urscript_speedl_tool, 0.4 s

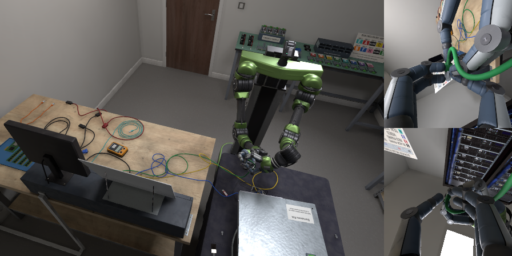R 373 965 726, -41 -43 -80, 82 22 -54, 17, tips 0 -18 145, 12 16 146, -12 17 147. L 360 948 710, -93 27 25, 14 88 -45, 7, tips 0 12 129, 12 -12 130, -12 -11 129. Base. Camera 2107, 6 70 71, 100 -8 0

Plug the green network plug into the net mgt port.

speedl(in_tool([0.001, -0.001, 0.001, 0.00, 0.00, 0.00]), a=5) # right
rq_move(220) # right
set_thumb([0.000, 0.000, 0.000]) # right
set_index([0.000, 0.000, 0.000]) # right
set_middle([0.000, 0.000, 0.000]) # right
speedl(in_tool([0.000, 0.000, 0.000, 0.00, 0.00, 0.00]), a=5) # left
rq_move(255) # left
set_thumb([0.000, 0.000, 0.000]) # left
set_index([0.000, 0.000, 0.000]) # left
set_middle([0.000, 0.000, 0.000]) # left
set_base([0.000, 0.000, 0.000])
